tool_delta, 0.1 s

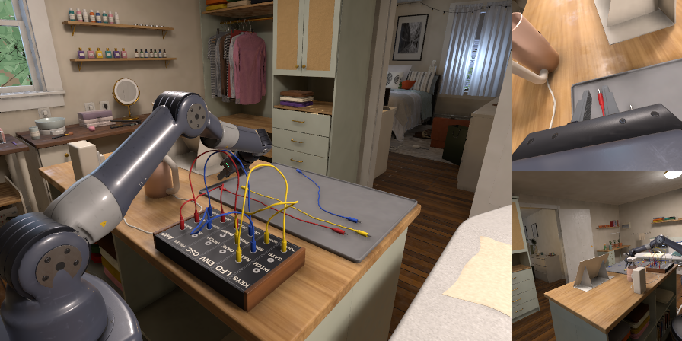R -117 403 1055, -57 67 47, 64 0 77, 23. Base. Camera 470, 0 34 94, 100 1 0

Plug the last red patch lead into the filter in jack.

R481501515499501501500 B500500500
